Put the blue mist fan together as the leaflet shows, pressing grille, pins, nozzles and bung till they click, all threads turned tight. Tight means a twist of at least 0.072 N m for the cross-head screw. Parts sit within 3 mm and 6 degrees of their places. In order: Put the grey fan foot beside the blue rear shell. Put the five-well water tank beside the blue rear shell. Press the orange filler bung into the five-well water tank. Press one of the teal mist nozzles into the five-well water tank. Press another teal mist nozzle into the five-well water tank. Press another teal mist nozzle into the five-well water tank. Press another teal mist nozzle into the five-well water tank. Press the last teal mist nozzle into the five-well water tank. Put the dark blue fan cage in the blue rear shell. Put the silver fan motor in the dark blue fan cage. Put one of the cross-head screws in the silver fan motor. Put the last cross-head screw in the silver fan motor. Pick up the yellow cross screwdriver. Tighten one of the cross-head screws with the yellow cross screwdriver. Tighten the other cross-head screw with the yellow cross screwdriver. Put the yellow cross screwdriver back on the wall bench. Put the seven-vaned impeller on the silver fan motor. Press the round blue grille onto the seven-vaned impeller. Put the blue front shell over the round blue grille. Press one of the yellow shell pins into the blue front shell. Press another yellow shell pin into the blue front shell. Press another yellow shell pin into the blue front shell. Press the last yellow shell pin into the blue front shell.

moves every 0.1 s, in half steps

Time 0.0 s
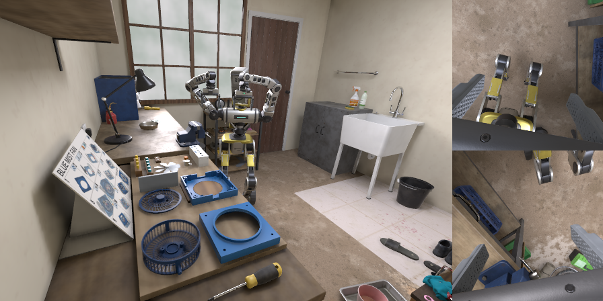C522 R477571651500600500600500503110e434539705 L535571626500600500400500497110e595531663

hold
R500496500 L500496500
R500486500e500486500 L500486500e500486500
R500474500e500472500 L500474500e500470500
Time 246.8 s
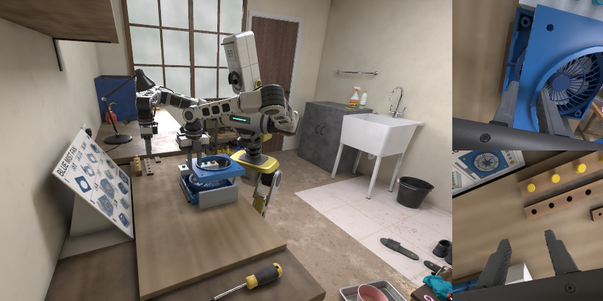C522 R417596479500600500472500596046e413540551 L473599447501600497591500541025e540526429

L455510479496500499500
L474520487
L490528496
L499520501
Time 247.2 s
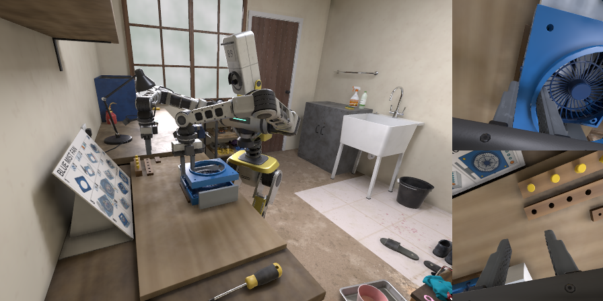C522 R417596479500600500472500596046e413540551 L467604444502600495591500541025e534530431

hold
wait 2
L501500499
L501506499
L500510500
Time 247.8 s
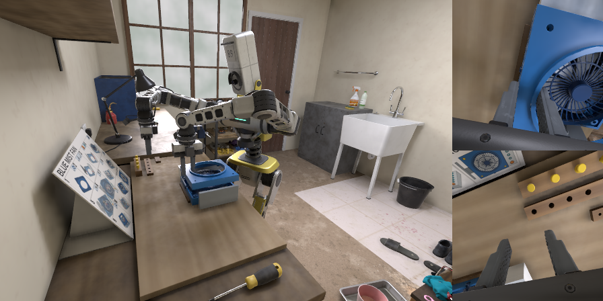C522 R417596479500600500472500596046e413540551 L467604444502600495591501541025e534531431

L499510501
L497508503
L499508504
L499508504
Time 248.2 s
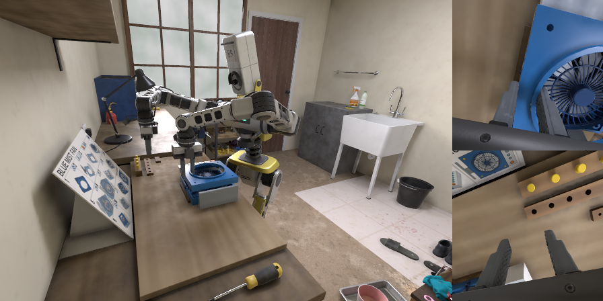C522 R417596479500600500472500596046e413540551 L466606444502600495591501541025e533532431

L500510503
L500510500501500501500e499500501
L501510499504500501500
L501508499504500501500
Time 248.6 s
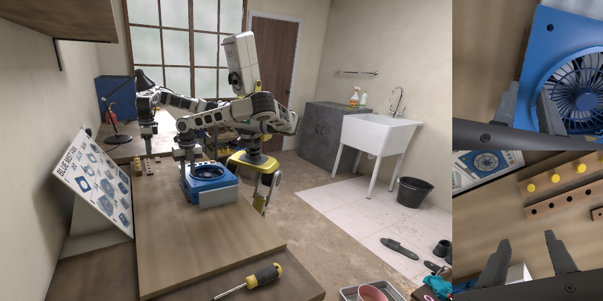C522 R417596479500600500472500596046e413541551 L466609445501600496591501541025e533532431

L503508497506500502500
L501508499
L500508497503500503500
L500510500
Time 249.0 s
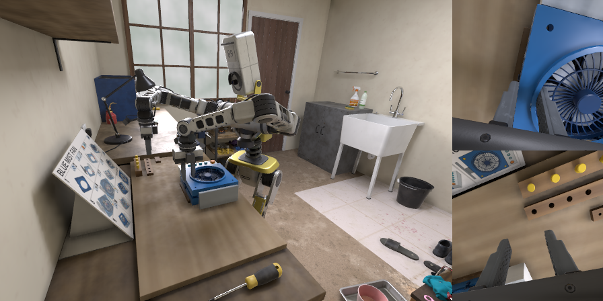C522 R417596479500600500472500596046e413541551 L467611444499600499591501541025e534534429

L500510500
L500508500
hold
hold
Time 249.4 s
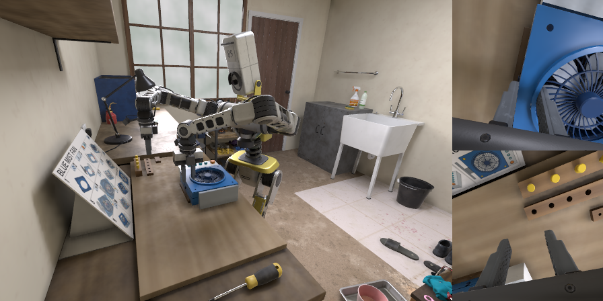C522 R417596479500600500472500596046e413541551 L467612444499600500591501541025e534534429

hold
L501500501500500500512
hold
L500498500
hold
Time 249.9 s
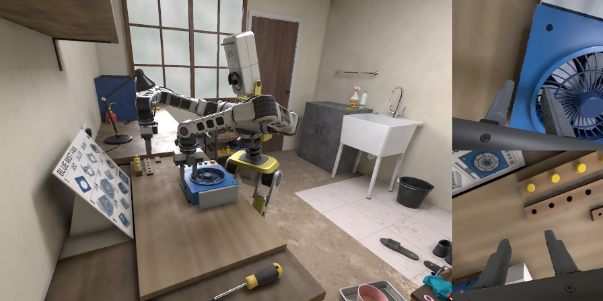C522 R417596479500600500472500596046e413541551 L467612444499600500591501541037e534534429

hold
hold
R484510500500500500495 L500482500
R466524502500500500484 L501462499
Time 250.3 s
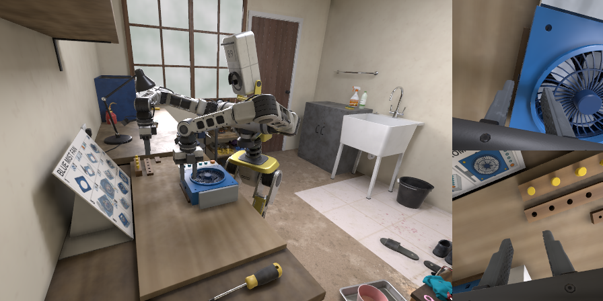C522 R414597479500600500472500596030e412541551 L467609444499600500591501541037e534534429

R448540505 L504450493
R438548504500500500495 L510452480
R445542502 L525464453
R460528502 L537480428
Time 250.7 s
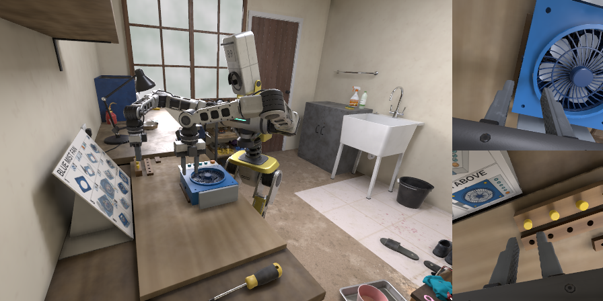C522 R403606480500600500472500596025e411545551 L471600437499600500591502541037e540530427

R480512501 L547490414
R494504500 L551492406
L554494403
L552494402
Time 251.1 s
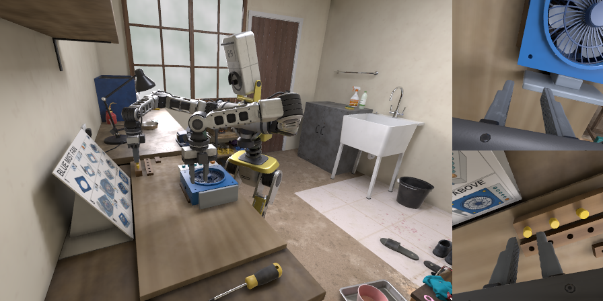C522 R401607480500600500472500596025e411546551 L482599417498600500591502541037e552531421

L551494403500500497500
L551492403
L551492403
L552492405
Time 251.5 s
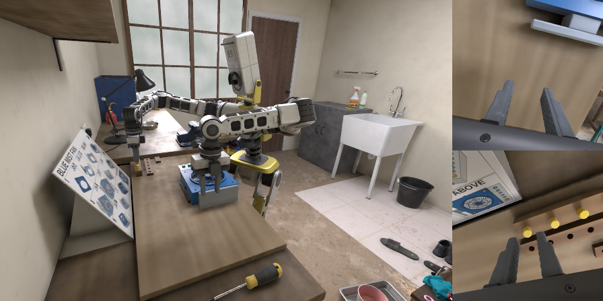C522 R401607480500600500472500596025e411546551 L493597396499600500591500541037e561534417

L550494408
L545494417
L534494437
L523496459e499498499
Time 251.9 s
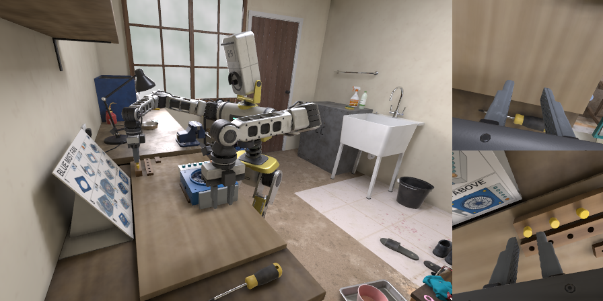C522 R401607480500600500472500596025e411546551 L502596380499600500591500541037e565537415

L510498480e499496501
hold
L500500500
hold
R500502500
